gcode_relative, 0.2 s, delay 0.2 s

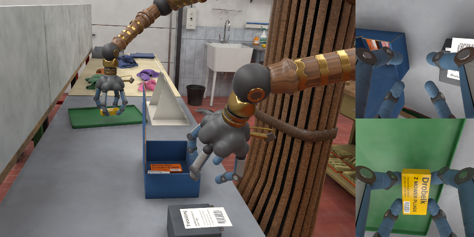R 593 -480 59, 1 0 -100, 64 77 0, 61, tips 0 -40 178, 42 3 178, 2 41 178, -40 -2 178. L 543 377 167, 3 -45 -89, -43 80 -42, 64, tips 0 42 179, 42 0 179, 0 -42 178, -42 0 179. Base. Camera 951 1028 558, -41 -85 -33, -91 42 6

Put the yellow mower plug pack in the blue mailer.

T1 G91 G1 X0.0 Y-0.3 Z12.1 A0.0 B0.0 C0.0 S45.7
T1 M100 (index) 1.0 -1.2 0.0
T1 M100 (ring) 0.0 1.1 0.3
T2 G91 G1 X0.0 Y0.0 Z0.0 A0.0 B0.0 C0.0 S63.9
